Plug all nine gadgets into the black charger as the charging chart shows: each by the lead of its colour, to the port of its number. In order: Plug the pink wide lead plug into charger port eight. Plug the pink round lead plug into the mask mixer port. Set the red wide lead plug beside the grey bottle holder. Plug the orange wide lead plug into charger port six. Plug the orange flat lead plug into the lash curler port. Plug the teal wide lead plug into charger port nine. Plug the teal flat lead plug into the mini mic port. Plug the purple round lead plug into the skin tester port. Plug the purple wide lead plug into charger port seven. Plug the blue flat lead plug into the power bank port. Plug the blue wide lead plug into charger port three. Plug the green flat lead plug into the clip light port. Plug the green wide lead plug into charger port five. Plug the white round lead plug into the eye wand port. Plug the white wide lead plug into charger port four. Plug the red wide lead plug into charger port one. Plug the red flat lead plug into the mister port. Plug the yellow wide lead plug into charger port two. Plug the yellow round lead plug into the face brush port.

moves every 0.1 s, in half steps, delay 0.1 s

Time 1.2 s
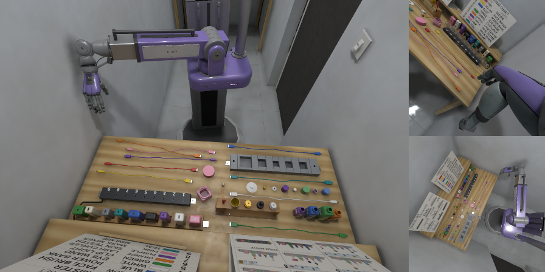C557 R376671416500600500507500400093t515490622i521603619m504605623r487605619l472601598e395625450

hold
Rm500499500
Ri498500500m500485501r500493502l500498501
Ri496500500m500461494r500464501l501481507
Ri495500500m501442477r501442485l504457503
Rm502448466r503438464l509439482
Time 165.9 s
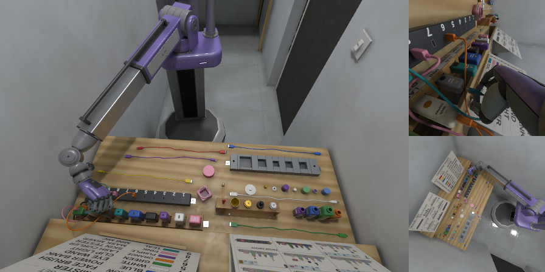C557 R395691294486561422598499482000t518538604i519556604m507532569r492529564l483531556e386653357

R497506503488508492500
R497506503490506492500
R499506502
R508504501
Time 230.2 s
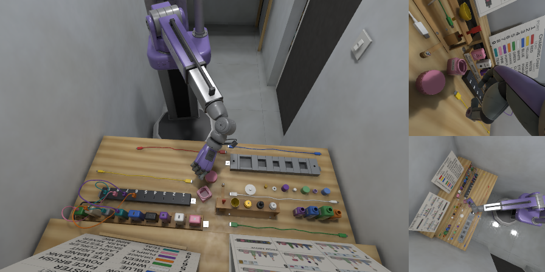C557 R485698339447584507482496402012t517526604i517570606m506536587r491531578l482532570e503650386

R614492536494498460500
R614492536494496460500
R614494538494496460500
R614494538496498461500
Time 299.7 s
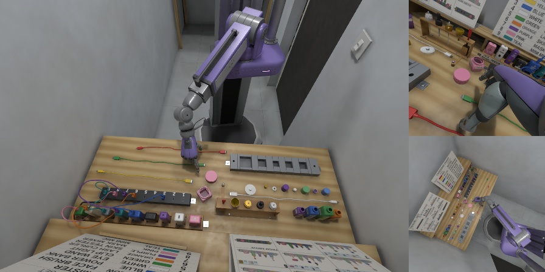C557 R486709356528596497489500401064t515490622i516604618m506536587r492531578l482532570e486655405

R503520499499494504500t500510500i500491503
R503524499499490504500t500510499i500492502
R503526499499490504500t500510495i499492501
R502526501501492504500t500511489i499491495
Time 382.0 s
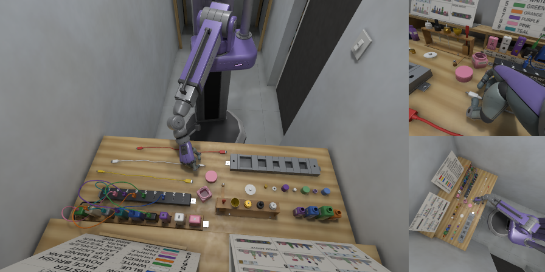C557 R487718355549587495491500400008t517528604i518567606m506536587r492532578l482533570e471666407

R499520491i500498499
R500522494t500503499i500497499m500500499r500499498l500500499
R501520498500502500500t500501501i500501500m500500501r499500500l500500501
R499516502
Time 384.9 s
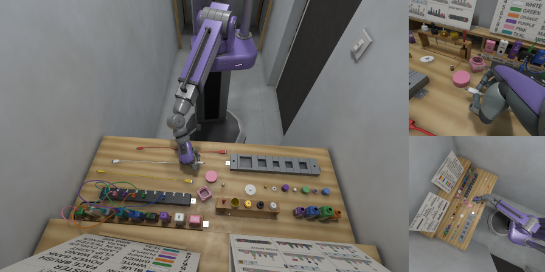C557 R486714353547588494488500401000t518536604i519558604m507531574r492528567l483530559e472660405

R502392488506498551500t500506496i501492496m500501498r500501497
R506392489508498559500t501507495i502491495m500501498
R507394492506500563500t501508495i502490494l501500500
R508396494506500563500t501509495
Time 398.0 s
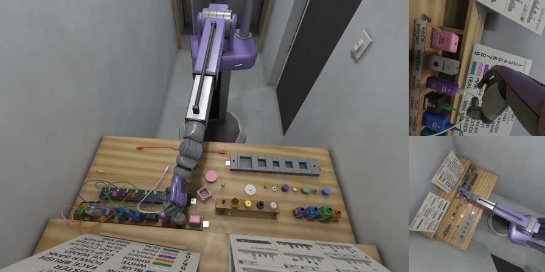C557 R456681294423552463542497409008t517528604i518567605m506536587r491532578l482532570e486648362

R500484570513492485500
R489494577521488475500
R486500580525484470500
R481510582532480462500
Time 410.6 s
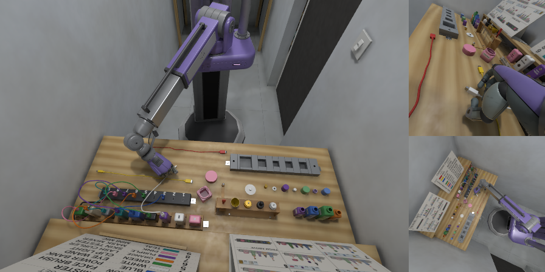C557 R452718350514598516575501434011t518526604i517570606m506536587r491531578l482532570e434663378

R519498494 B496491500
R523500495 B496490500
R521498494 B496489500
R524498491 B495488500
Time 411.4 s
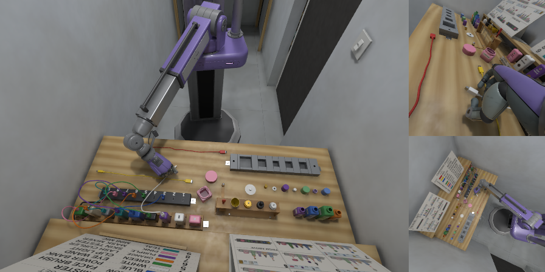C557 R452718350513598516575501434011t518526604i517570606m506536587r491531578l482532570e433663379

R530498491 B494486499
R530500491 B494485499
R530498491 B494485500
R530498491 B494485500
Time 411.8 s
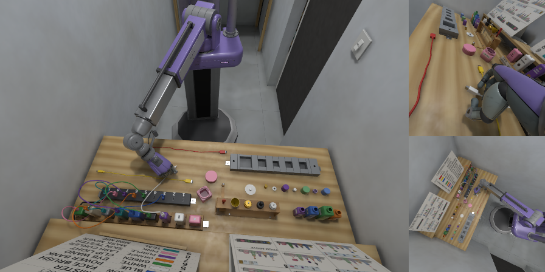C557 R451718350513598516575501434011t518526604i517570606m506536587r491531578l482532570e432663380

R533498490 B494484500
R533498490 B494484500
R530498491 B494484500
R532498492 B494484500
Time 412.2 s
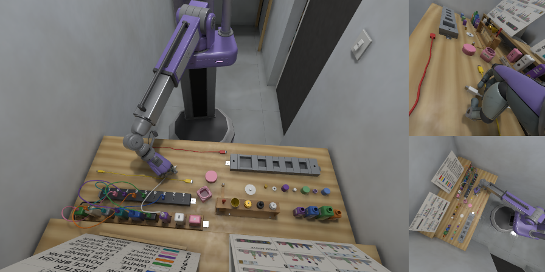C557 R451718350513598516575501434011t518526604i517569606m506536587r491531578l482532570e431663380

R533498490 B494485500
R533498490 B493485500
R532498492 B493485500
R530498493 B494485500
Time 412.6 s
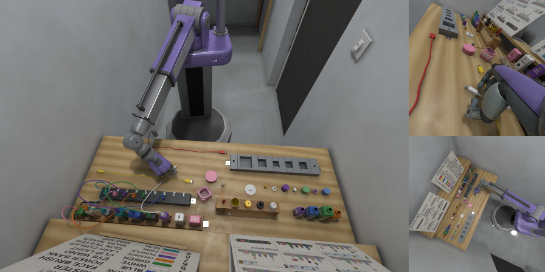C557 R451718350513598516575501434011t518526604i517569606m506536587r491531578l482532570e430663380

R528500490 B495485500
R528500490 B495486500
R528498492 B494486500
R527498494 B494487500
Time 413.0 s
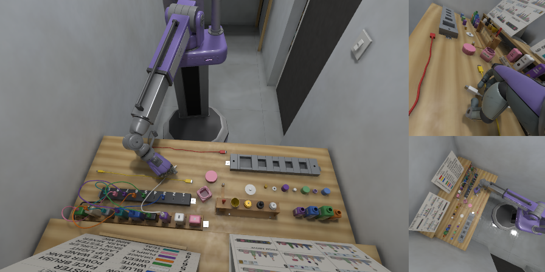C557 R451718350513598516575501434011t518526604i517569606m506536587r491531578l482532570e429663381

R525498494 B495488500
R523498493 B496488499
R521498492 B496489499
R519498494 B496490500
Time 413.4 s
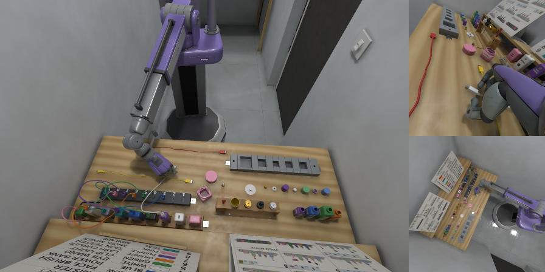C557 R451718350513598516575501434011t518526604i517569606m506536587r491531578l482532570e428663381

R520498496 B496491500
R516498495 B496492500
R514498496 B497492500
R513498498 B498493500
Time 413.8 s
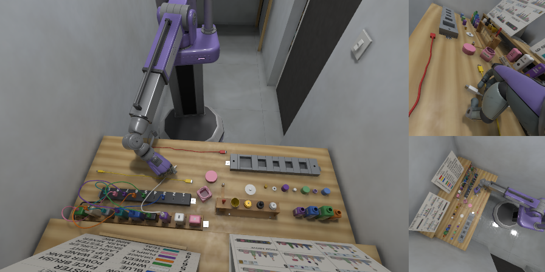C557 R451718350514598516575501433011t518526604i517569606m506536587r491531578l482532570e427663381

R511500497 B498495500
R509498497 B498496500
R507498498 B498496500
R504498499
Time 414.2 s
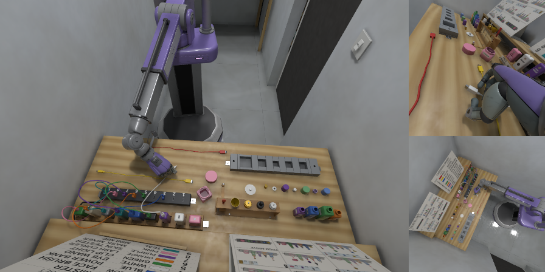C557 R451718350514598516575501433011t518526604i517569606m506536587r491531578l482532570e426663381

B500499500
hold
hold
R499498502
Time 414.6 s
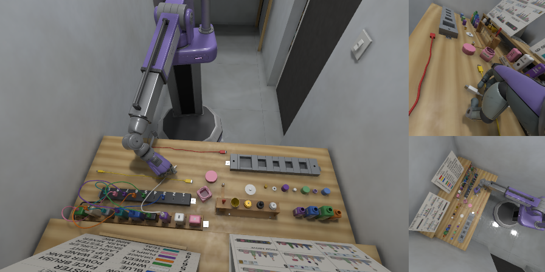C557 R451718350514598516575501433011t518526604i517569606m506536587r491531578l482532570e426663381

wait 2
R510508495503498497500t500501500i500498500
R521520488504496495500t500501499i501497498m500500499r500500499
R516524491t499500500i500499500m499500500
R505522497501500498500t500501500m499500500
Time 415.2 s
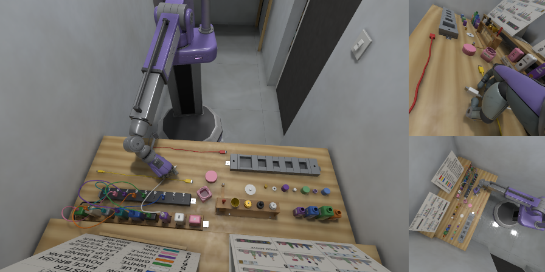C557 R453720349515597518576500435010t518527604i517568605m506536587r491531578l482532570e427665379

R499516502m500500501
R499510502
R499504502
hold
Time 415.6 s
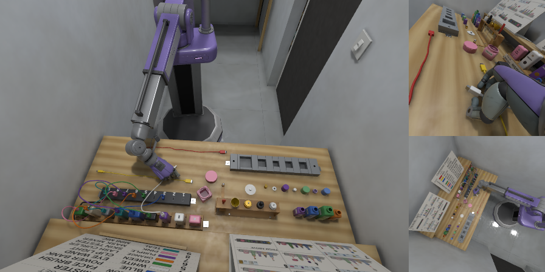C557 R454724348516597518576500435009t517528604i518568605m506536587r491531578l482532570e428669378

Rt500501500i500499500
Rt500505500i501496500
hold
Ri500496500
Ri500496499
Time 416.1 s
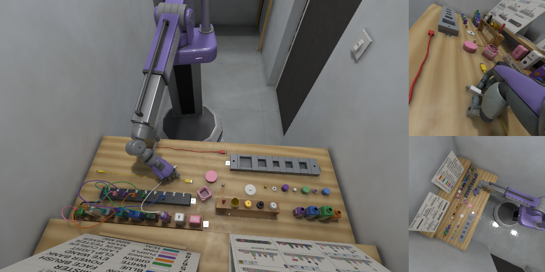C557 R454724348516597518576500434003t518532604i519564605m506536587r491531578l482532570e428669378

Ri500496499
Rt500501500i501496499
Rt500502501i501496500
Rt500503501i501496500
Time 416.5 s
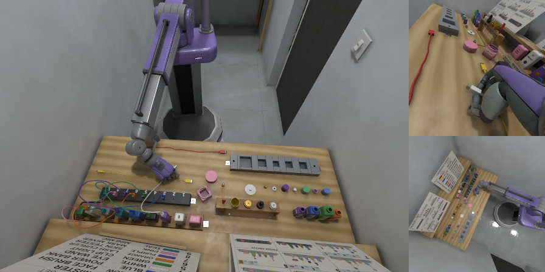C557 R454724348516597518576500434000t518533603i519560604m506536587r491531578l482532570e428669378

Rt499504501i500496500
Ri500495499
Rt500501499i500498498m500500499
Rt500503498i501496497m500499497r500499497l500500498
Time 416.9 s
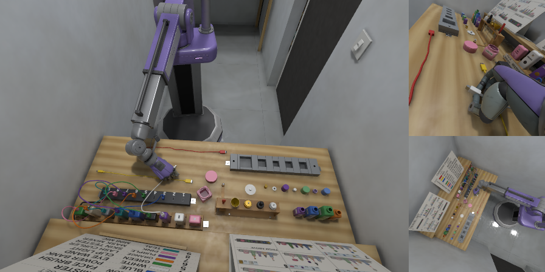C557 R454724348516597518576500434000t518535604i519557604m506536587r491531578l482532570e428669378

R500502500t500505497i501494496m500498496r500499496l501499496
Ri501495497m500498496r500499496
Rt500506497i501493496m500498496r500499496l502499496
Rm500498496r500499496l501500496
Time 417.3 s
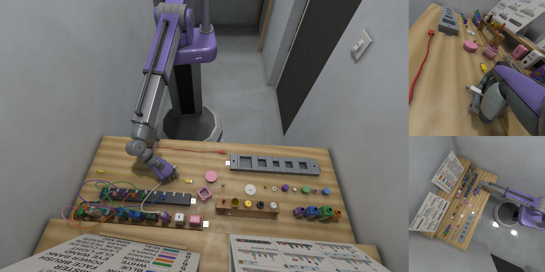C557 R454724348516597518576500434000t518537603i519557603m506534583r492530575l483531566e428669378

Rm500498496r500499496l501500496
Rm500499496r500499496l501500496
R499500502502498501500m500499496r500499496l501500496
R497496503504496508500m500499496r500499496
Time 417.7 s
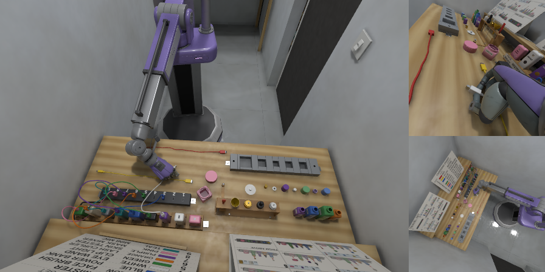C557 R454724348516597518576500435000t518537603i519557603m507533578r492529571l484531561e428669378

R492490504507492517500m500499496r500499496l500500497
R485484508511488525500t500504498i501494497m500499496r500500496
R480482510515484532500t500502498i501496498m500500497
R475484511517482537500m500501499r500501498l500500502
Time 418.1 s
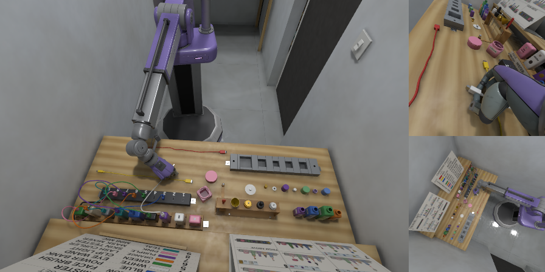C557 R451723350501597525579515440000t518537604i519557604m507531574r492528566l484531557e430665375

R475488513517480537500i501495497
R472494516517482537500t500503498i501494497m500501500r500501498
R467500516517482537500i501494496m500500499l501500500
R467506516516482535500t500504497i501493496m500500498r500500497
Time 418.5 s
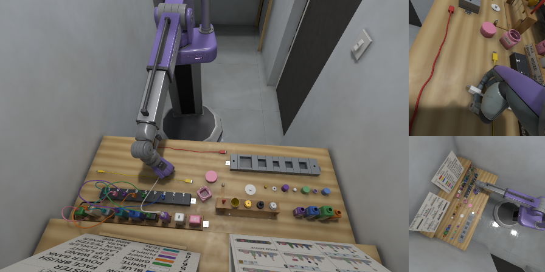C557 R445721352474591534579540453000t518537604i519557604m507532573r492529566l483531558e437659370

R468508515514486528500t500505497m500500498
R477506511510490520500m500500498
R487504508504494512500t500504498i501495497
Rt500501499i500498499m500500501r500500499l500500501
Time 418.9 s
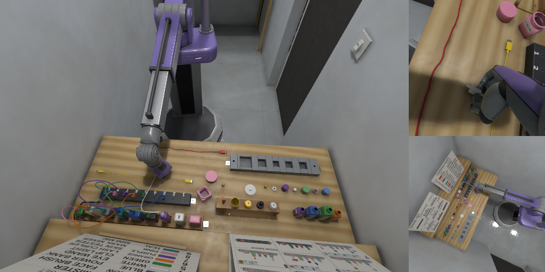C557 R437722355452579538572560466000t517537604i519557604m507532571r492529565l483531557e442660367

R496502505501498503500t500499500i500501500r500500501l500500501
R497502503l500500501
Rt500499500l501500500
Rt500499500i500501500r500500499
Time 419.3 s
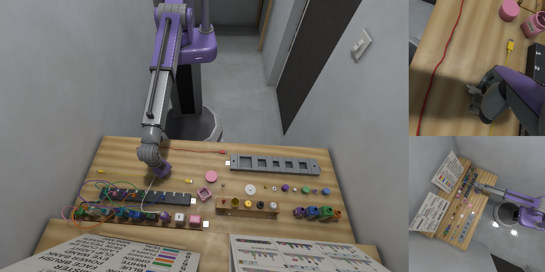C557 R437722355451579538572561467000t517536604i519558604m507532572r493529566l483531558e442660367

Rt500496499i499503500r500500499
Rt500492501i499508501m500501503r500500503l500500502
Rt500489500i498513501m500502506r499500505l499500505
Rt500493501i498514501m500501506r499502509l499501510
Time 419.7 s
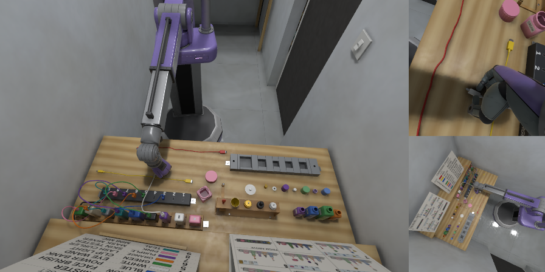C557 R437722356451579538572561467001t517530604i519561604m507533573r493529567l483531558e442660367

Rt500498499i498513501m500500508
Rt500501500i498512502m500501507r499502506l500501504
Ri498512503m500501506l500501502
R507506498498502493500r500501502l500501502
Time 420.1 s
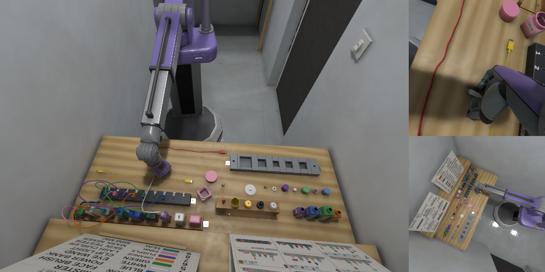C557 R437721356451579537572561467009t517526604i518567603m507534582r491531576l482532566e442660367

R513506494493502483500i498512504m499501503l500501504
R515506492489500475500m499501502r500500501
R517506493487500470500i498511505m500501502l500500502
R516506495484500467500m500501501
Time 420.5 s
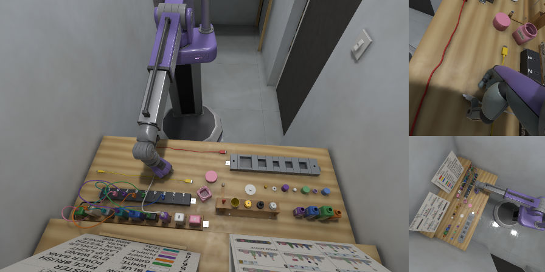C557 R440722354463587533580548463011t517526604i518570604m506535586r491532578l482532570e438660368

R517506493484500467500m500501501l500500501
R515506494487500475500
R510508495490500480500i499505502
R505508497i499502502
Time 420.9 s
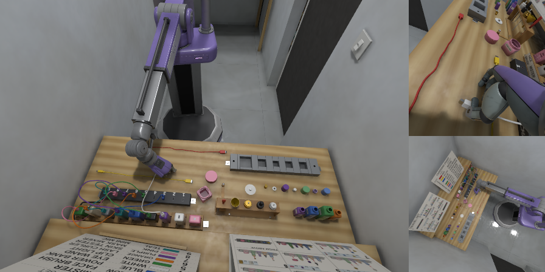C557 R444722353480595524587528460013t518527603i517574606m506536587r491531578l482532570e432661372

R500506500497502495500i499500501
R500498500497502495500i499500501
R497490501497502491500i500499500
R485482508497506482500i501496499
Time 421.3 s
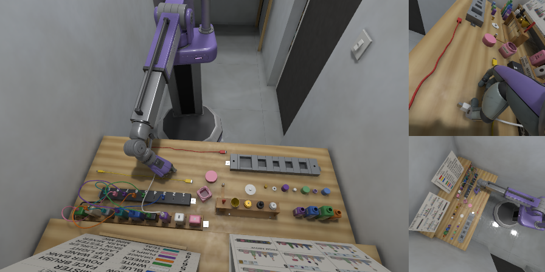C557 R445722352487597521589521459014t517526604i516575608m506536587r491531578l482532570e430662373

R474478515499514472500i501495498
R469484517499516470500i501495498
R470492515501514473500
R482496511501508484500
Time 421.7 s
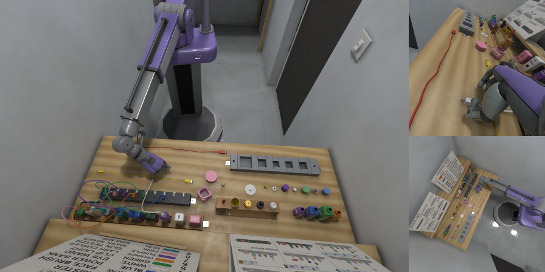C557 R440718355507598521587504451011t517526604i517570606m506536587r491531578l482532570e419662377

R492498504
hold
hold
hold
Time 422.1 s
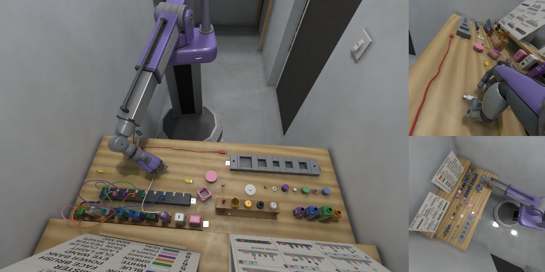C557 R439718355513597521586500449011t517527604i518569605m506536587r491531578l482532570e414664379

hold
R493502502492488504500
R487508500485480508500t500501499i500497499m500500499r500500498l501500500
R489514501490486505500t500499500i500499500m500501500r500500499l500500501
R496518501i500499500m500501500
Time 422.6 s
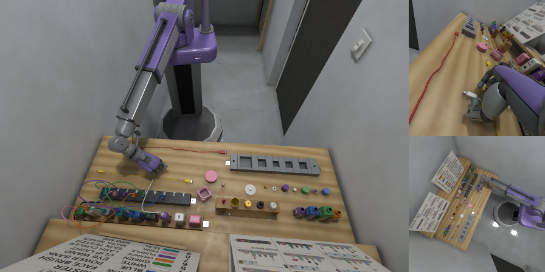C557 R437719355509598517589500455010t517527604i518568605m506536587r491531578l482532570e414664379

R499518502t500501500m500500501
R499518502t500501500
R499514502
R499510502
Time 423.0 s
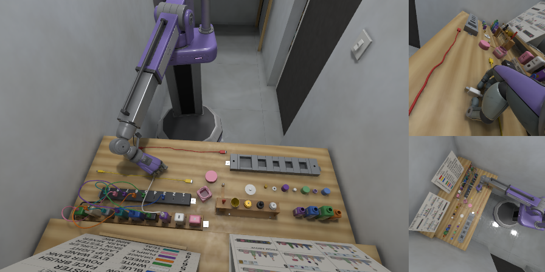C557 R437724355508598516590500457009t517527604i518568605m506536587r491532578l482532570e414667379

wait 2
Rt500503500i500497500
Rt500505500i500496500
hold
Ri500496500
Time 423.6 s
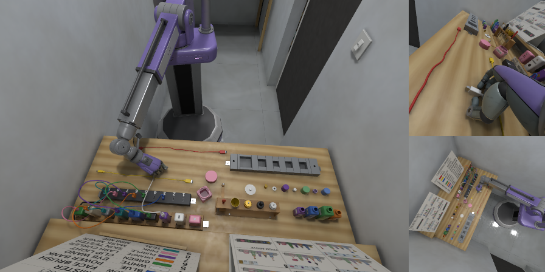C557 R437724355508598516590500457008t517528604i518566605m506536587r491532578l482532570e414668379

Ri500496500
Rt500502501i500496500
Rt500502500i501496499
Rt500503500i501495499
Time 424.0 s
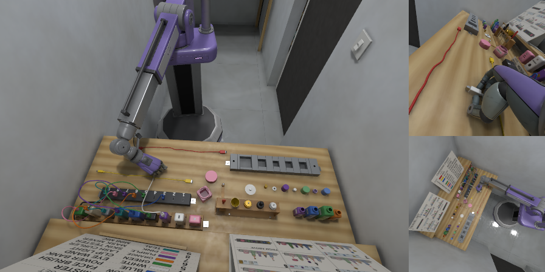C557 R437724355508598516590500457001t517532603i518561604m506536587r491532578l482532570e414668379

Rt500504501i501495499
Rt500504501i500496499
Rt501500500i500499499
Rt500502499i500497498m500499497r500499498l501500499
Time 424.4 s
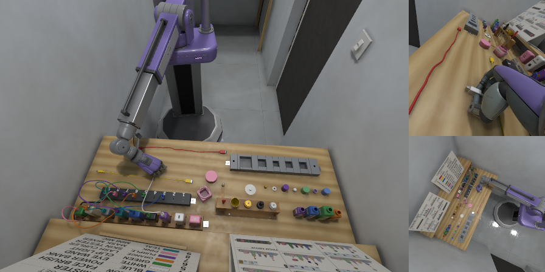C557 R436724355507598516590500457000t517535604i519557604m506536587r491532578l482532570e414668379

Rt501505497i501495496m500498496r500499496l502499496
Rm500498496
Rt500506497i501493496m500498496r500499496l502499496
Rt500505498m500498496r500499496l502500496
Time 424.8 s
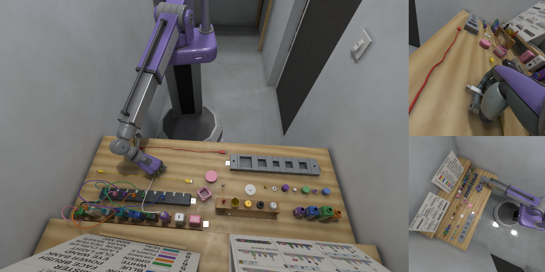C557 R436725355507598516590500457000t518537603i519557603m506535584r491531575l483531567e414668379

Rm500498496r500499496l501499496
Rm500499496r500499496l501499496
Rm500499496r500499496l501499496
R501498503501498504500m500499496r500499496
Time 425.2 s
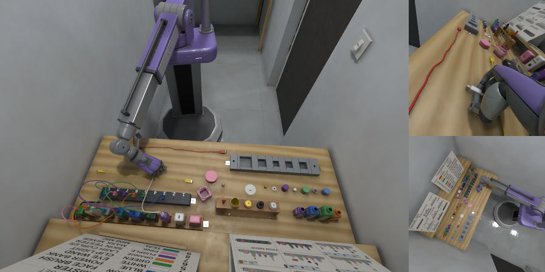C557 R436724355508598516590500457000t518537603i519557603m506533579r492530572l484530562e414668379

R503492505506498515500m500499496r500499496
R503484509510498527500t500504498i501494497m500499496r500499496l500501499
R503480516515496539500t500501498i501496498m500500497r500500496
R502484520518496546500m500501498r500501498l500501501
